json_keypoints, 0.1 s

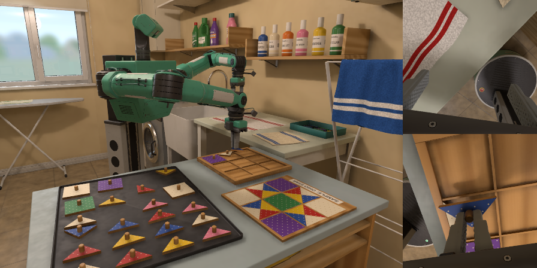R 568 2 64, -1 0 -100, 86 -51 0, 11. L 406 412 221, 0 0 -100, 0 -100 0, 110. Base. Camera 1020 -1093 439, -48 84 -26, 87 50 -1
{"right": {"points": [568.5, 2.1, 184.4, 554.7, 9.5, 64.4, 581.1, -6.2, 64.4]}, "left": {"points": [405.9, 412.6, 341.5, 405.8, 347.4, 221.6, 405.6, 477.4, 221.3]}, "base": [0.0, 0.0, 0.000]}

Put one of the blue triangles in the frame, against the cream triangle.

{"right": {"points": [568.9, 0.1, 183.5, 559.7, 4.8, 63.5, 576.9, -5.4, 63.5]}, "left": {"points": [405.9, 412.6, 341.3, 405.9, 347.5, 221.4, 405.7, 477.5, 221.3]}}
